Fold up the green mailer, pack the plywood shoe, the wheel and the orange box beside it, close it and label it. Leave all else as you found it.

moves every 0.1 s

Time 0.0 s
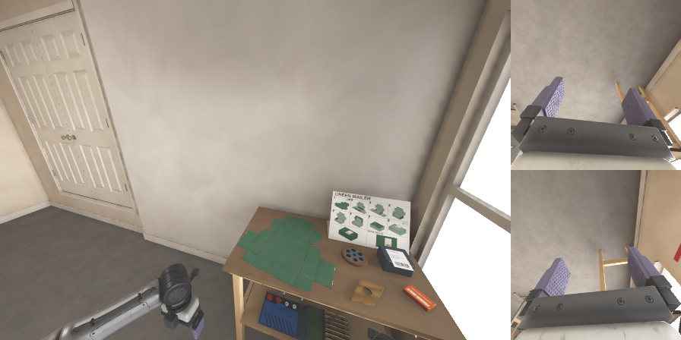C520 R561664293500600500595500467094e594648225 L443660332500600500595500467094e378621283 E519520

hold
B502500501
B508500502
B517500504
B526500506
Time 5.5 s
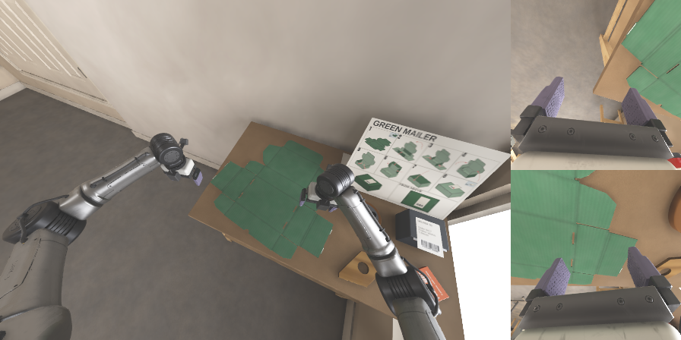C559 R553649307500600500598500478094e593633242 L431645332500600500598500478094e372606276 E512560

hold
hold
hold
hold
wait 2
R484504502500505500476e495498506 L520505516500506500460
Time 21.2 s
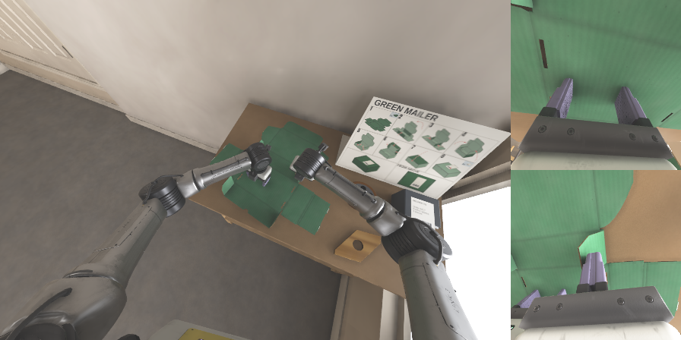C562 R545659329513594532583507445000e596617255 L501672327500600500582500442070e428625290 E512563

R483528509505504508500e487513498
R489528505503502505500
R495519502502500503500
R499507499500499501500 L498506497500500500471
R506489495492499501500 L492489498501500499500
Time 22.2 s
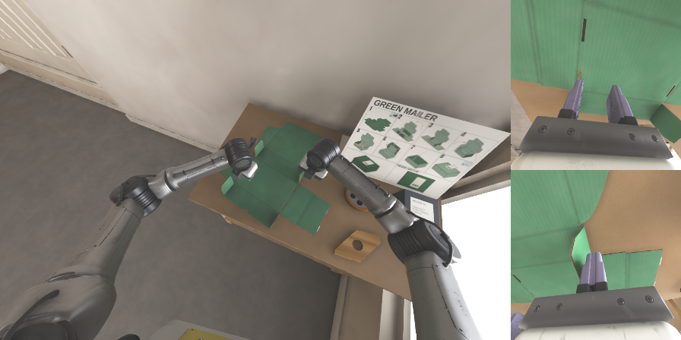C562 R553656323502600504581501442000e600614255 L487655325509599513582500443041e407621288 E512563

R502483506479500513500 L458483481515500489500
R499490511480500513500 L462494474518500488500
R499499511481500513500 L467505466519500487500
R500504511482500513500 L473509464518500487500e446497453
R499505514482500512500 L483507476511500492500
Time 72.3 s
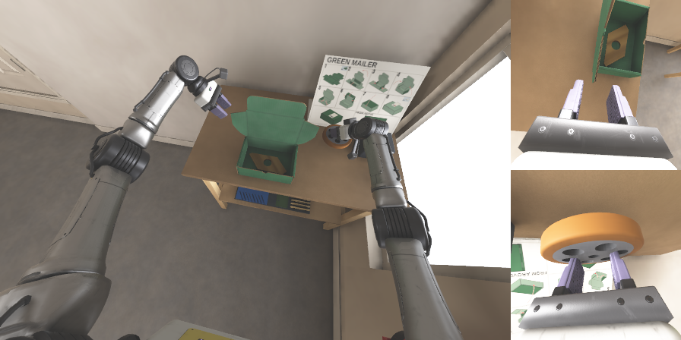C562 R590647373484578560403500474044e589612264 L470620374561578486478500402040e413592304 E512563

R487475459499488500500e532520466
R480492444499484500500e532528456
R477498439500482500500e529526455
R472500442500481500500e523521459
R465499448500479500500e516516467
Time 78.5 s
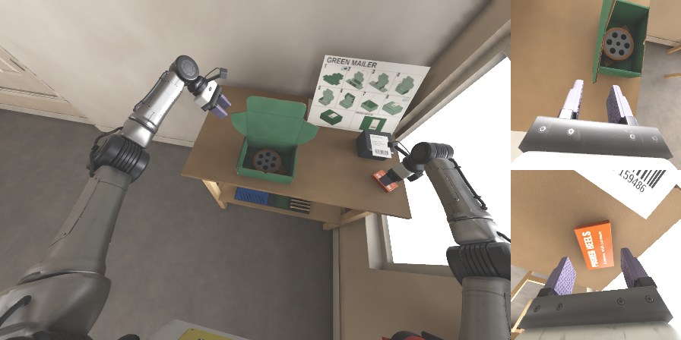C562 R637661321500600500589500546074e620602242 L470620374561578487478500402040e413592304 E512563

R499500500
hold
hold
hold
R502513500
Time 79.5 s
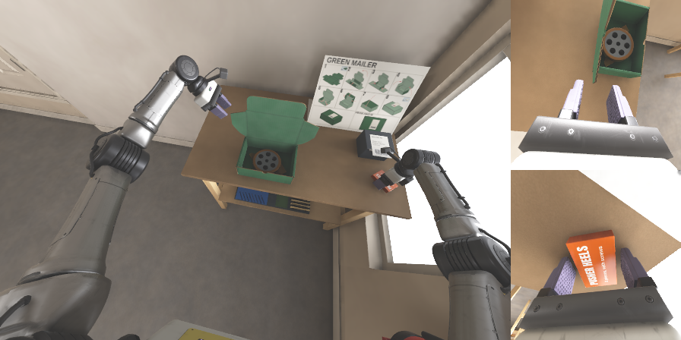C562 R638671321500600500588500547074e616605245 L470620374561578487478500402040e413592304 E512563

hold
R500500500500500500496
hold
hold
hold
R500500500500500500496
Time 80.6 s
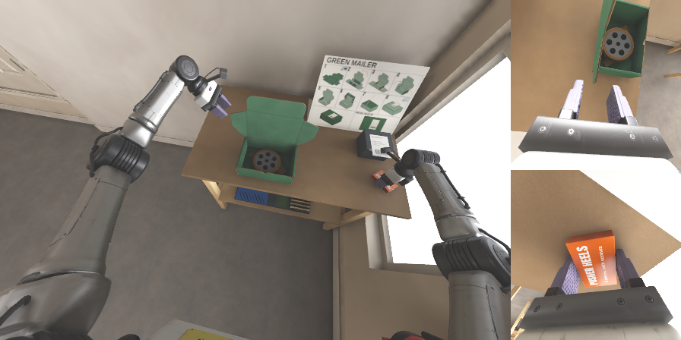C562 R638671321500600500588500547058e616605245 L470620374561578487478500402040e413592304 E512563

R500500500500500500496
hold
R500500500500500500496
hold
R500498500
R500490500
R500481500
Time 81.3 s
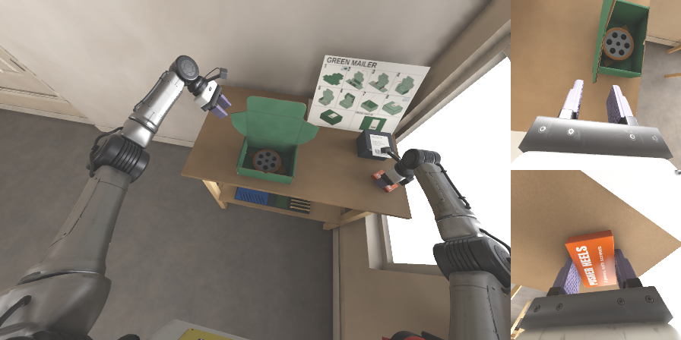C562 R638671321500600500588500547054e617605244 L470620374561578487478500402040e413592304 E512563

R501476500
R501477500
R500485500
hold
hold
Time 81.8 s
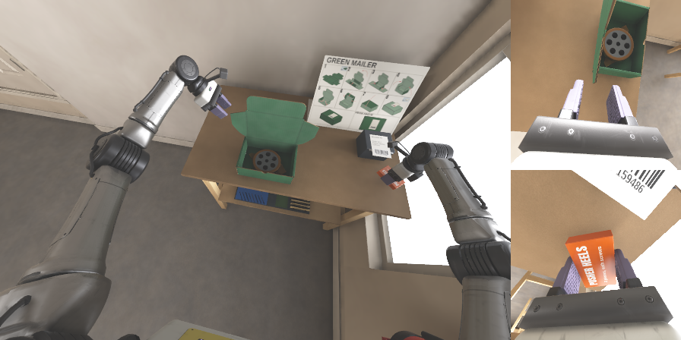C562 R638661321500600500588500547054e620602242 L470620374561578487478500402040e413592304 E512563

hold
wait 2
R501500500
hold
R501499501
hold
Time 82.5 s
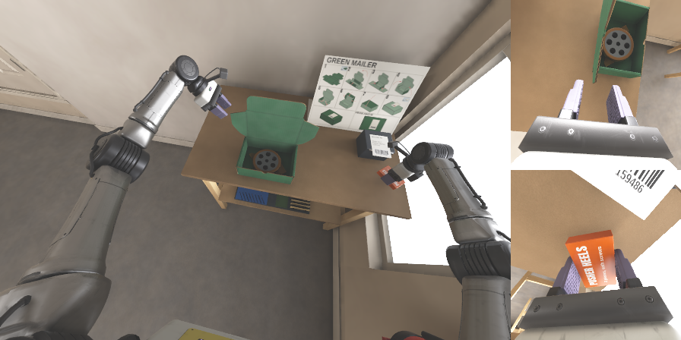C562 R638661321500600500588500547054e620602243 L470620374561578487478500402040e413592304 E512563

hold
R499475500
R493453501500499500500
R476454505500495500500
R454475508500491501500e501494502
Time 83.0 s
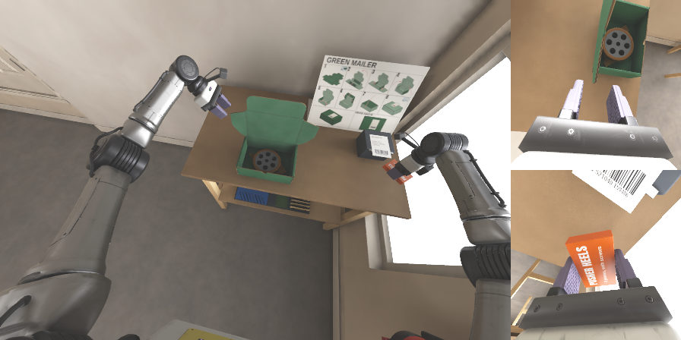C562 R634647322500600500587499549054e623597241 L470620374562578487478500402040e413592304 E512563

R439492510500488501500
R436498511500488500500
R437500512500488500500
R437500511500487500500
R437500511500487501500
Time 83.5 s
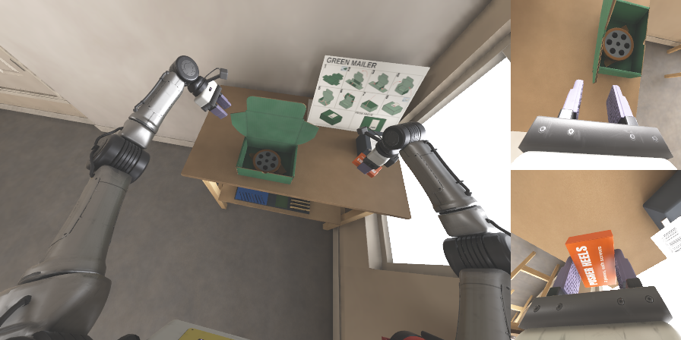C562 R603645328500600501575499567054e617600247 L470620374561578486478500402040e413592304 E512563

R436500511500487501500
R437500512500488500500e475503525
R437499512500488500500e473501525
R437499512500488500500
R437500511500487500500
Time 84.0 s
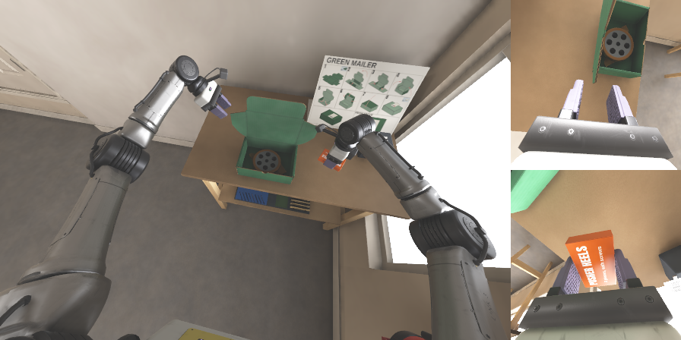C562 R570645334500600500558500582054e604602259 L470620374561578487478500402040e413592304 E512563

R437500511500487500500
R437499511500488500500
R437499512500488500500
R438500512500488500500
R437500511500487500500
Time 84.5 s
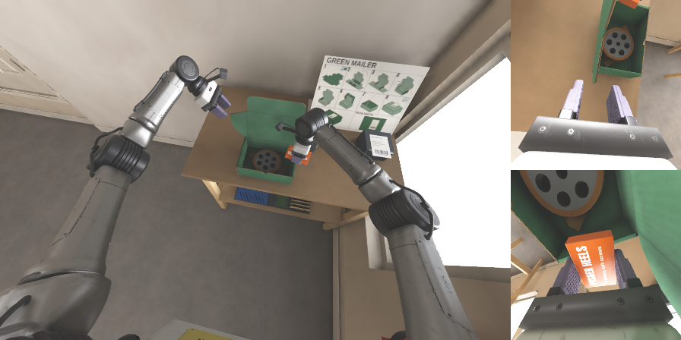C562 R538645340500600500538500592054e582603272 L470620374561578487478500402040e413592304 E512563

R438501511500487500500
R444508510501489501500
R454518508501491501500
R473532504500495500500
R490539502500498500500e481510499
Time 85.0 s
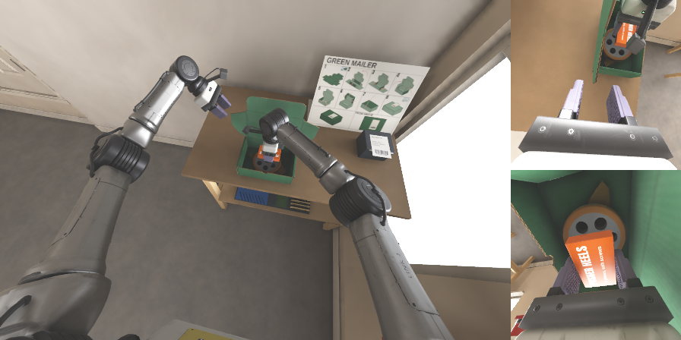C562 R512652345500600500521500598054e559603278 L470620374561578487478500402040e413592304 E512563

R500535501
R502524500501500500516
R500512500
R500504500
hold
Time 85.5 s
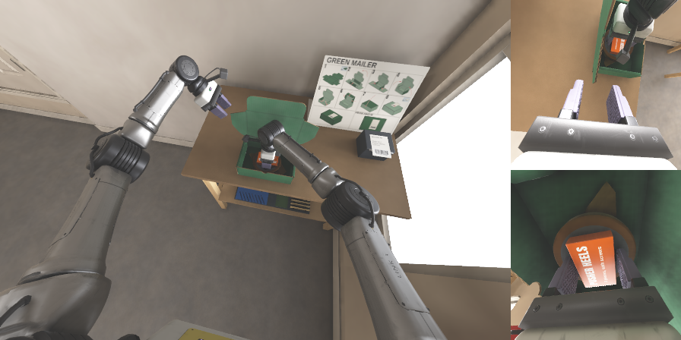C562 R512663345500600500521500598067e556606277 L470620374561578487478500402040e413592304 E512563

hold
hold
hold
hold
R502475500
R506453498500500501470
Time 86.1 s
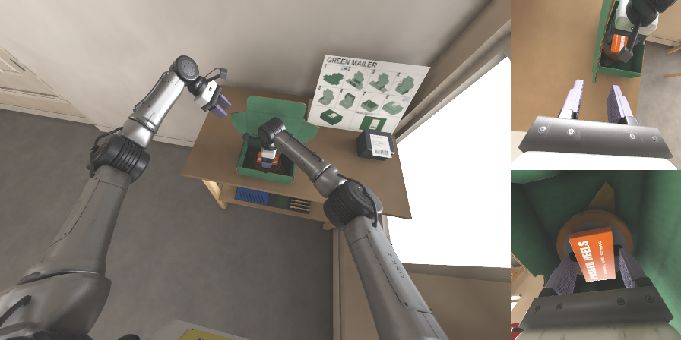C562 R512657345500600501521499598070e558605277 L470620374561578486478500402040e413592304 E512563

R521448495501500505500
R536460489501500510500
R548471483502500513500
R552477481502500514500e565504474
R554479482502500514500
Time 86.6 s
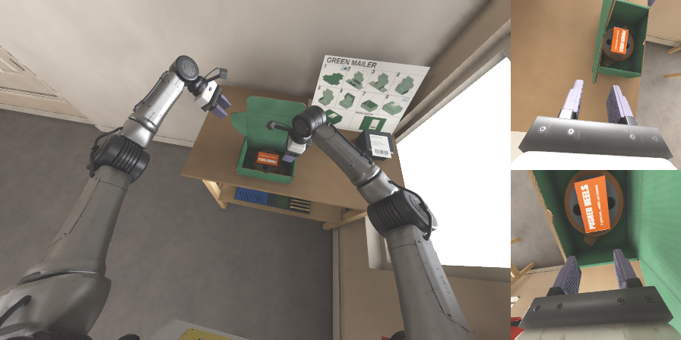C562 R532639338481598505521499598050e584603271 L470620374561578486478500402040e413592304 E512563

R554479483502500514500
R553480482503500515500
R553479483503500515500
R550477494503500516500
R543476508503500516500
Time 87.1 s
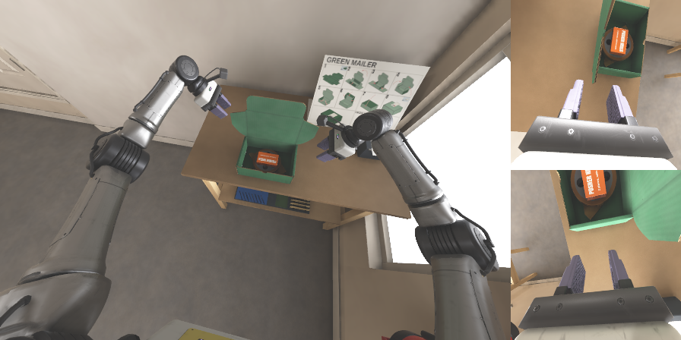C562 R559627332456589510521500598040e608604254 L470620374562578486478500402040e413592304 E512563

R525480528503500515500
R508484543502500512500
R495487551502500510500
R493489550502500509500
R495494532
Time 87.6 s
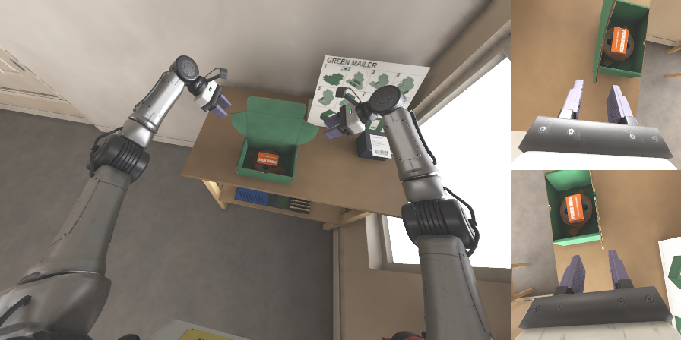C562 R562620353438578513521500598040e599598265 L470620374561578487479500402040e413592304 E512563

R497498513
hold
hold
hold
hold
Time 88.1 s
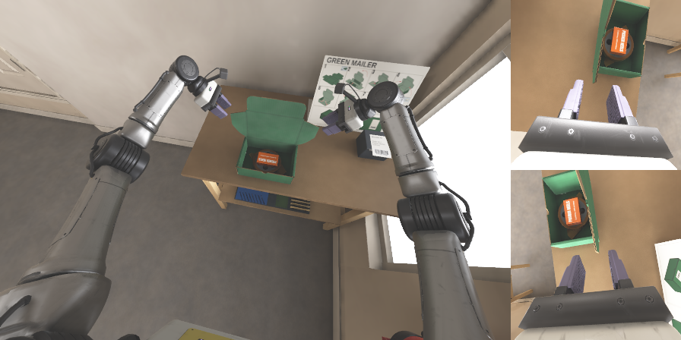C562 R562620354439578513521500598040e596597268 L470620374561578487478500402040e413592304 E512563

R490512502500499500500 L509511497499500500500
R481523505499498501472 L517522494499500500472
R478527505 L519526494
R482522504 L516521496499500500500
R485519503 L516519497
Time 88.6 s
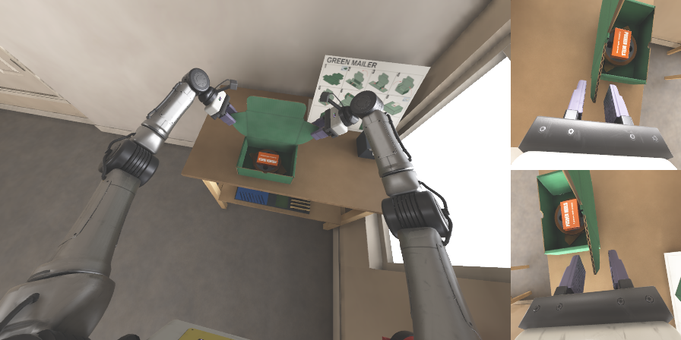C562 R554630356438577512519501598039e590600270 L478630372561577485478498402027e417597304 E512563

R486517502 L514518496500500500468
R491511501500499500466 L509512497
R496505500
hold
hold
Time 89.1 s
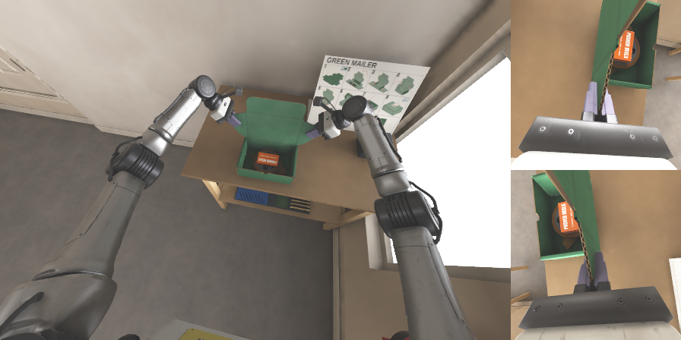C562 R550634357438577511519501598003e587602270 L481634371561578485478499402003e419599303 E512563

hold
R500500499500502499500 L500500500500498500500e495498500
R499500496501513499500e518510487 L500500496501488500500
R498501492502524499500 L500500492502477500500
R496501489502529499500 L500500487502471500500
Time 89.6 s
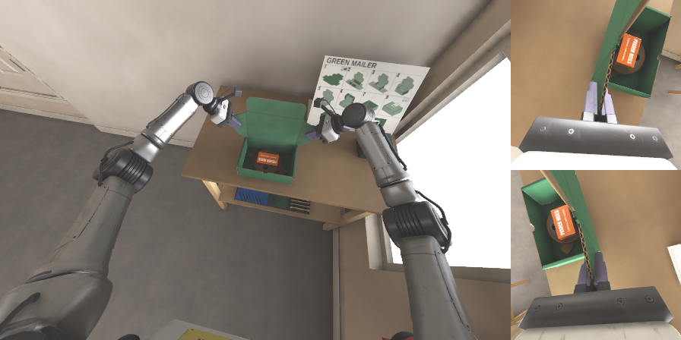C562 R550634355442577526540499592003e593606265 L481634369563578501500501400003e411602300 E512563

R495501489502530500500 L500500487501469499500
R494501491502530500500 L502500489501469499500
R493501492502531500500 L503500491501469499500
R493501492502531501500 L504500491501470499500
R492501493502530501500 L504501491501470498500
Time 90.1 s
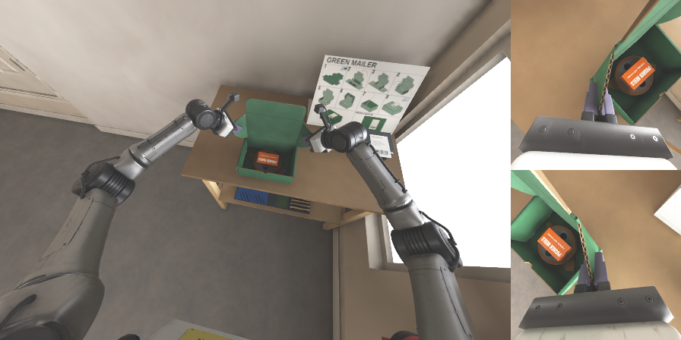C562 R547634351461576553579497562003e601614254 L482634364556576533547503412003e397607293 E512563

R491501495502530501500 L505501491501470498500
R491501496502530501500 L506501492501470498500
R491501497502530502500 L508501493501470498500
R491502498502530502500 L508501495501470498500
R490502499502530502500 L508501496501470497500
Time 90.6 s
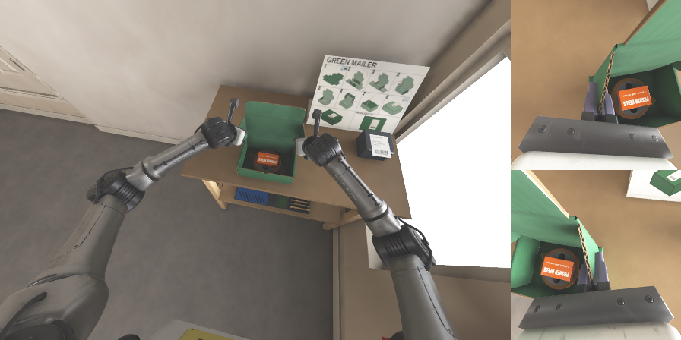C562 R543634348493572569599498512003e593622253 L485634360533573560586502449003e400614290 E512563

R490502499503529502500 L508501496502471497500
R491503497506525502500 L507503494505475496500
R493505495510519501500 L505505493509481495500
R495508492514511499500 L502508491513489496500
R497510491516504498500e503515483 L499509490516496496500
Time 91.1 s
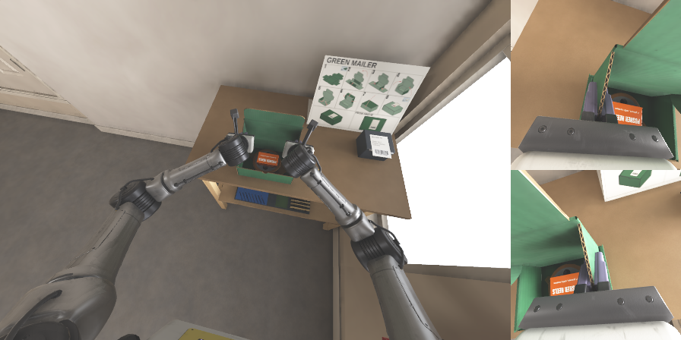C562 R539636345521559578596502473003e582631253 L487636356512559579599498486003e409624287 E512563

R498511490517500497500e507514480 L498510490517500496500
R498511490517500496500e506514479 L498510490517500497500
R498512491517500496500e502515479 L498511491517500496500
R498512492516500497500e501514481 L498511491516500497500
R499508495510500498500 L499507494510500498500
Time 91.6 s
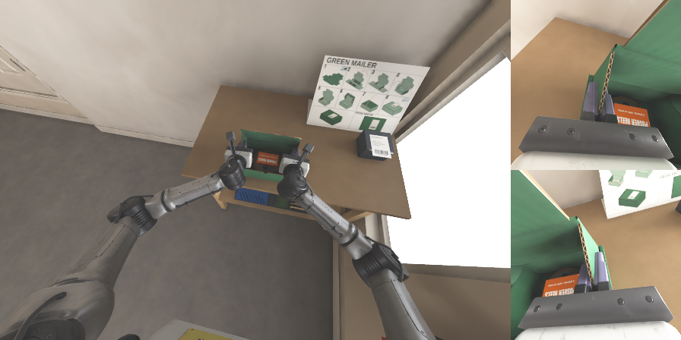C562 R538641341523534591596504474003e584638242 L486641352515534593599497485003e404633277 E512563

R500504498 L500503498504500499500
R500501501500500500500
R500501501
hold
L500500500500500500524
hold
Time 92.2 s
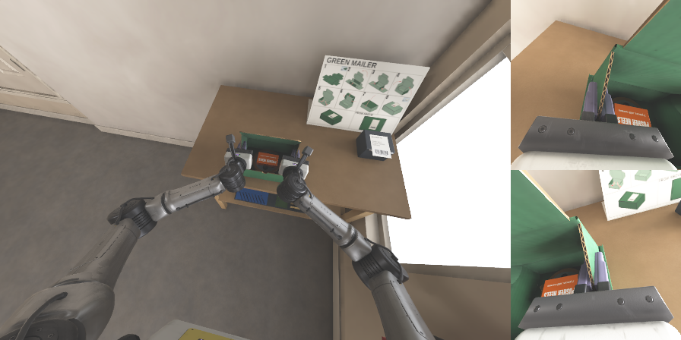C562 R538642341524530592596504474003e585639241 L486642351515530594599496485003e404634276 E512563

hold
hold
hold
L500500500
L499499497
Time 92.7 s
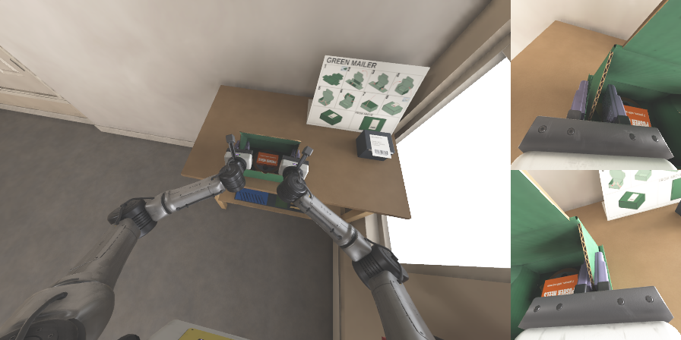C562 R538642341523530592597504474003e584639241 L486642351515531594599496485027e404634276 E512563

L497493480e492500497
L494487461499500500540e485501491
L490483455497504502540e477496490
L485481461495509504540e468487494
L478480477491517507540e455468502
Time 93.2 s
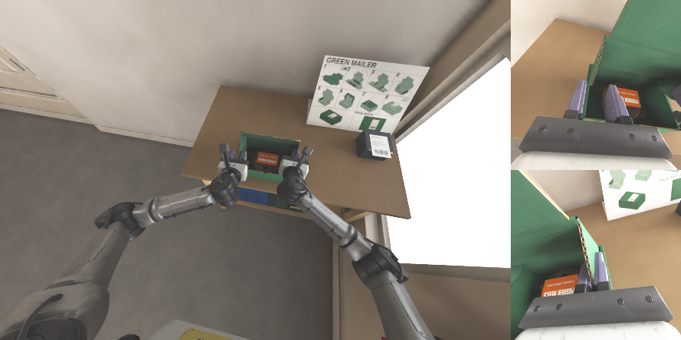C562 R538642341523530592597504474003e584639241 L484636337518533593598497482032e395632272 E512563

L472480490487524510540
L469478497486528512533
L470478497485529513500
L476478499485528514500
L481476503486528515500
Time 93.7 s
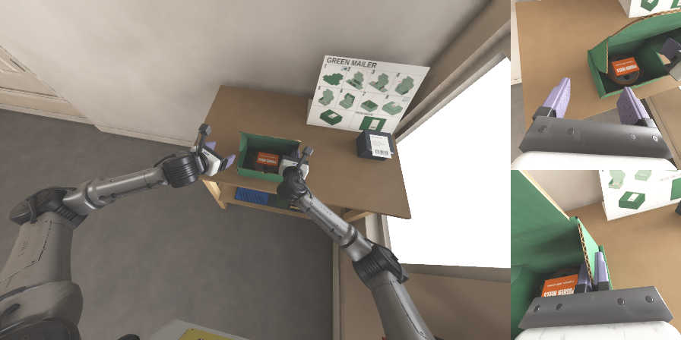C562 R538642341524530592596504474003e585639241 L469625332546561565578507438078e371603275 E512563

L492475509488527517500
L501473514490526519500
L514472519492525521500
L521471523493524523500
L527472526494523524500
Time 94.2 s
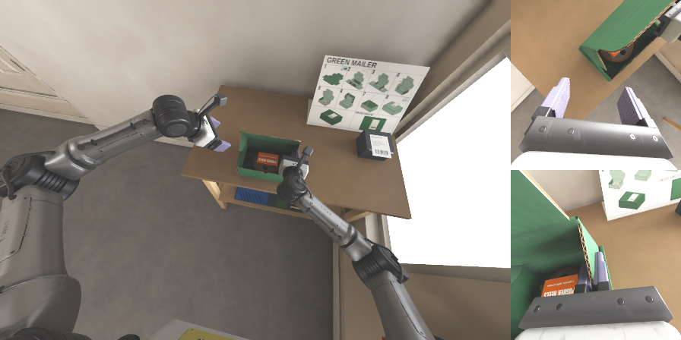C562 R538642341524530592596504474003e585639241 L471611339541586531538515409078e379586290 E512563

L529473527495523524500
L534479527497521521500
L539485527498517518500
L543494526499513514500
L546500525500510511500
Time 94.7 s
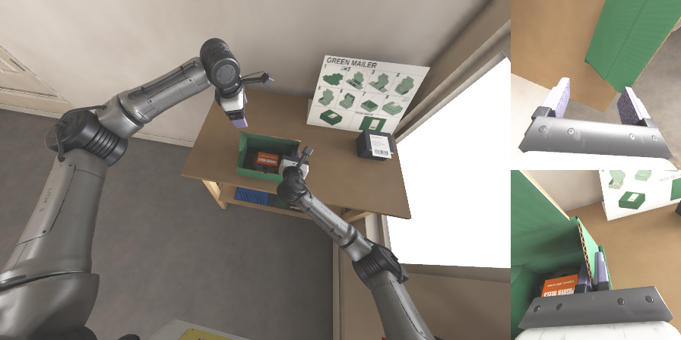C562 R537642341524530592597504474003e584639241 L490602353517597515500515401078e412574307 E512563

L547504524500509509500
L548504524500508508500
L548504524501508508500
L544505520501507507500
L525507498501505505500e530496497
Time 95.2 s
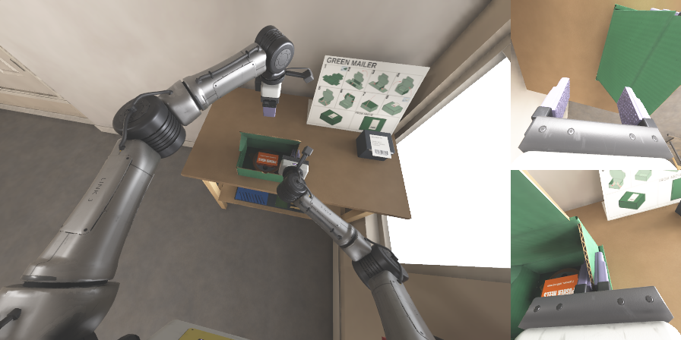C562 R537642341523530592597504474003e584639241 L514603365504599512482513402078e448568309 E512563

L504510474e485506501
L490512460e462510504
L489513456
L491518459
L492524464
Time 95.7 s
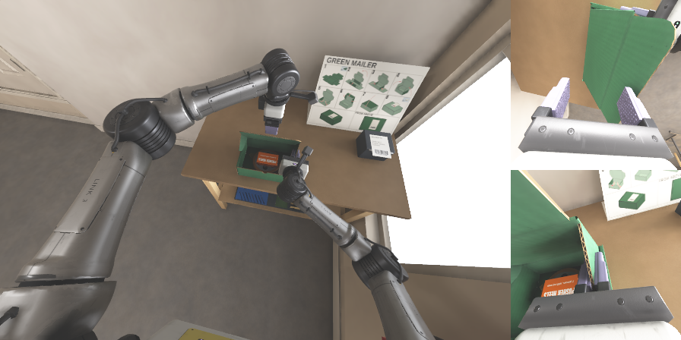C562 R538642341524530592597504474003e584639241 L513608347502599514480514403078e437572310 E512563

L494534473
L496539482
L498530491
L499514496
hold
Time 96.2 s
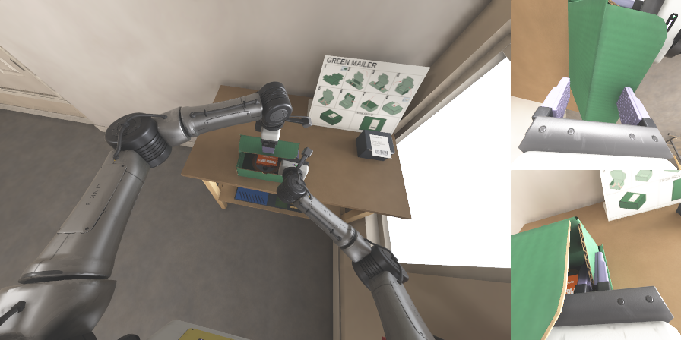C562 R537642340523529593597504475003e585639241 L511620340502599514480514403077e432580309 E512563

hold
R500500500500500500500
hold
hold
hold
R500500500499500500524
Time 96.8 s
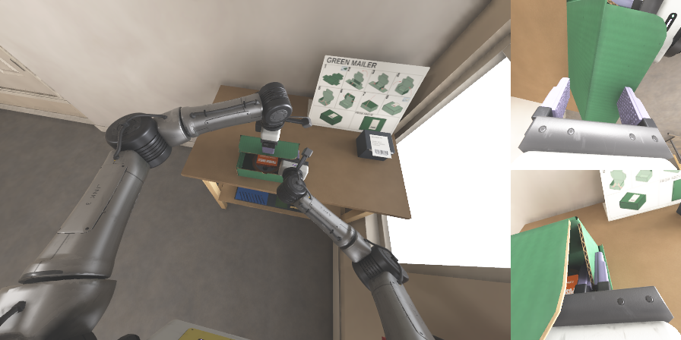C562 R537642340523528593597504475003e585639240 L511620339502599513480513403078e432580309 E512563

hold
hold
hold
hold
hold
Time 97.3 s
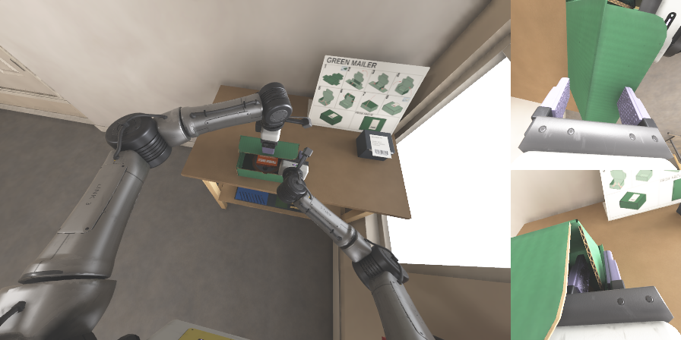C562 R537642340523529593597504475027e585639241 L511620339502599513480513403078e432580309 E512563

hold
R497495486499500500500
R493487466498500500500
R493487457496498504500e512505482
R498492461493496509500e518501482
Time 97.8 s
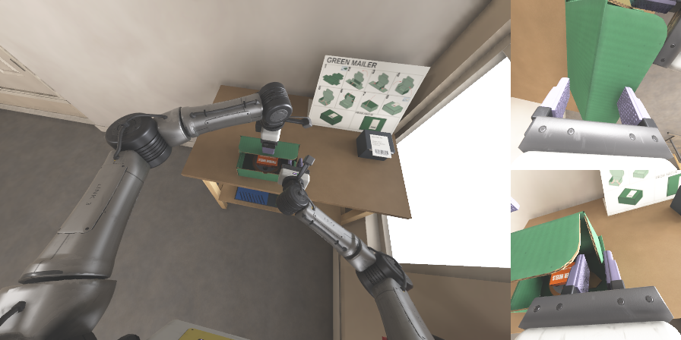C562 R535638328520533592597507477027e587641236 L511621339502599513480513403078e432580309 E512563

R508502476488494515500
R516510490484492521500
R520515499482490524500
R520515500481490524474
R516514503480489523500
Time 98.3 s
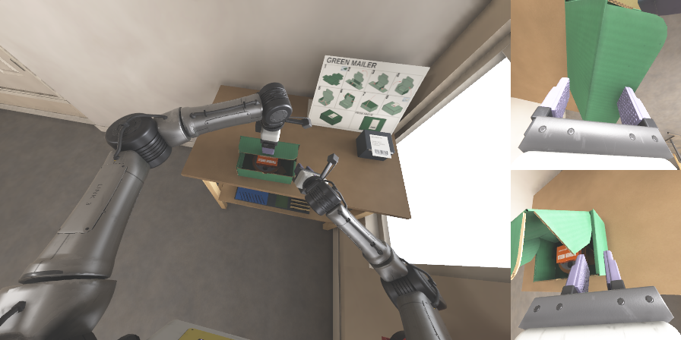C562 R543644323489561579592537485027e600636229 L511621339502599513480513403078e432580309 E512563

R511513506479488522500
R505511510478486521500
R501510513477484519500
R497509516477483517500
R494508518478482516500
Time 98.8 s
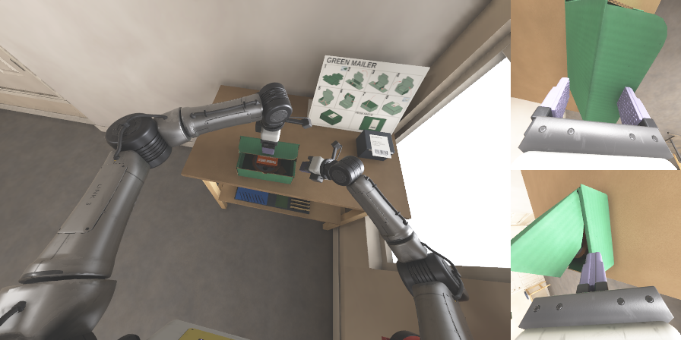C562 R544649330449574543578561488000e607626236 L511621339502599513480513403079e432580309 E512563

R491508518479482515500
R491509516481483514500
R492512511486488510500
R495515505
R497513501 L499509500501499499500
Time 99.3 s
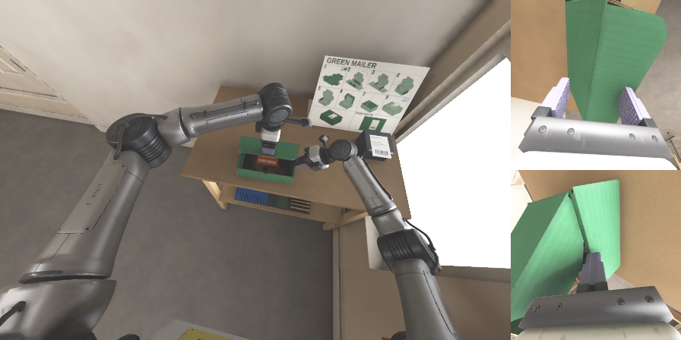C562 R541654336430570513569571487000e596623251 L511621339502599513480513403078e432580309 E512563

R499507499 L498518499501498499500
L498524500
L498525501
L498526501
L498526500
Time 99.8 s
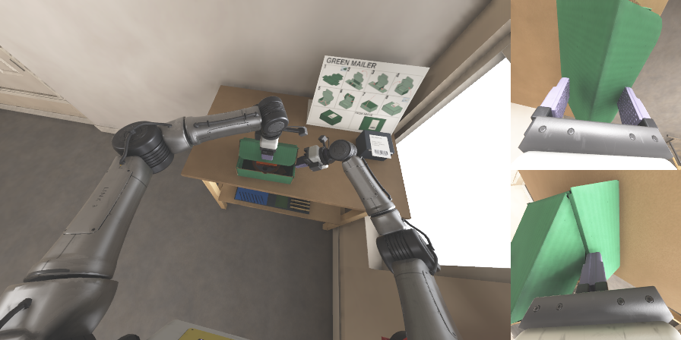C562 R541655336430570513569571488000e595623251 L511631339502599513481513403078e432586308 E512563

R499505499 L498525501
L498525501
L498525501
L499525502
L499518503
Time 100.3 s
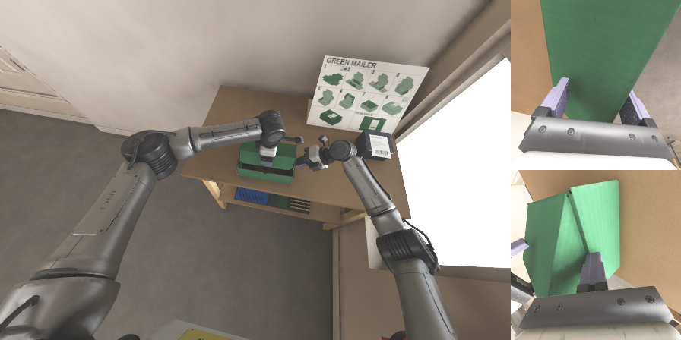C562 R541655336430570513569571488000e596623251 L511642339502599513481513403079e432592307 E512563

L498510502
hold
hold
L498508499
L497513496501500500515
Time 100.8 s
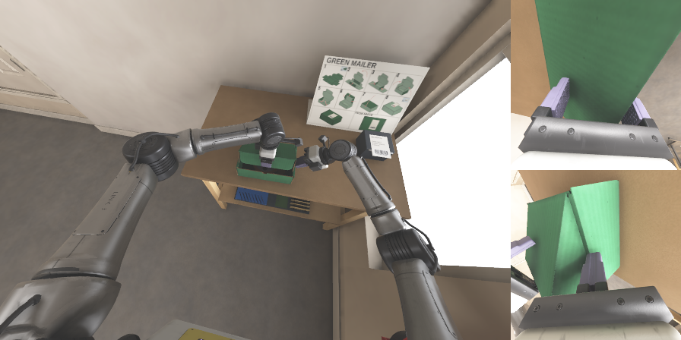C562 R541655336430570513569571488000e596623251 L511645339502599513481513403079e432593306 E512563

L497516493500500500500
L497518492497500500500
L497519490492500501500
L497517490489499502500
L497517492490499502500
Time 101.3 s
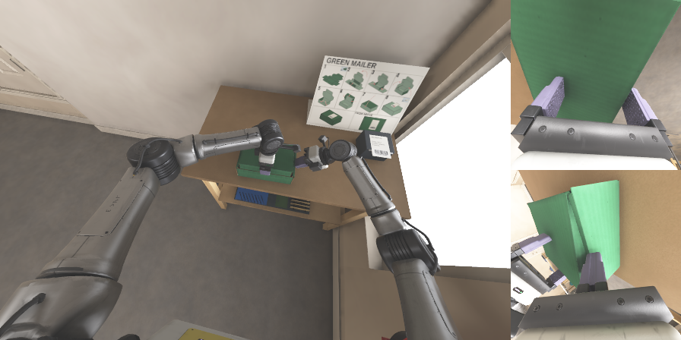C562 R541655336430570513569571488000e595623251 L510651335501600504482504402094e433597305 E512563

L498518495494500501500
L498513496
L498507497
hold
hold
R511491497501499493530 L499486504498499500460e502489504
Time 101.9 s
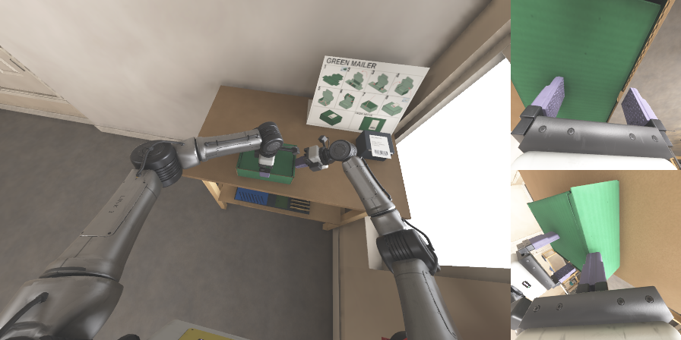C562 R541655336430570513569571488000e596623251 L510654334500600502481502402094e433599305 E512563

R523479495503498487500 L501469512498499500460
R532480496507497480500 L505462528499500500460
R535491497508496475500 L508469538
R535499496508495472500 L508473543500499500460
R534500495508494472500 L506476540500499500460
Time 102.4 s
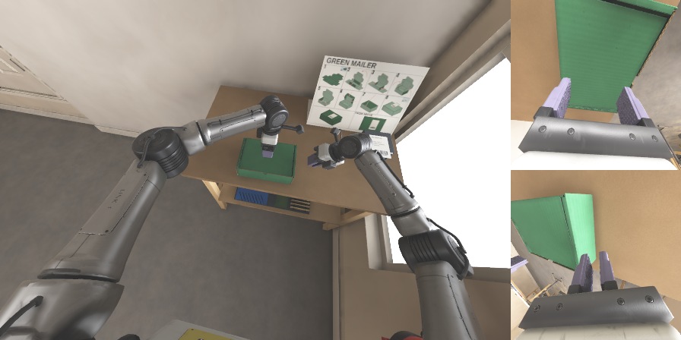C562 R556649333458589518590543499019e606614250 L512639349500600499482499402071e442589307 E512563

R535499496509494472500 L504485526501500500460
R536499496509495472500 L502494511501500500460
R535499495508495472500 L500501501501500500460
R534498495508495472500 L499501499500500500460
R534497497508495472500 L499501500500500500466
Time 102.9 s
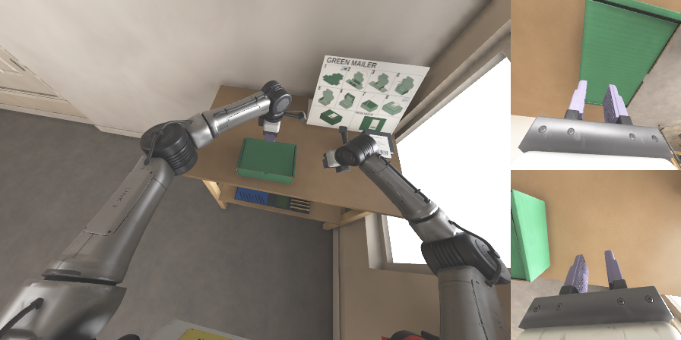C562 R572648331498596529599499510030e614607247 L513635355500600500482500402030e447585307 E512563

R534497497508495472500e512488494
R535496497508494472500
R534496496509494472500
R534495497509495472500
R533495497508495472500
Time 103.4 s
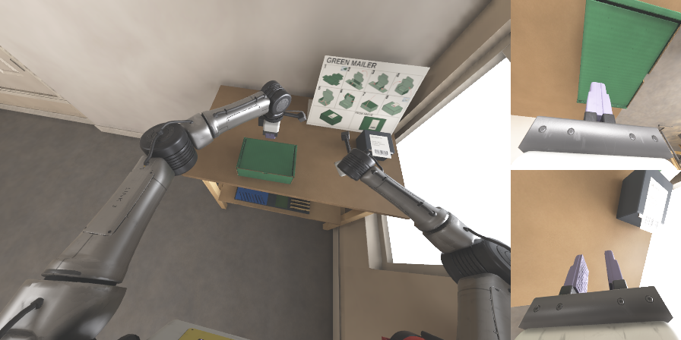C562 R590646329540580544585449516030e619603242 L513635355500600500482500402000e447585307 E512563

R533496498508495472500
R533497498509495472500
R533499500509495472500
R532500502509495472500e505498494
R531504505508494472500e501502497
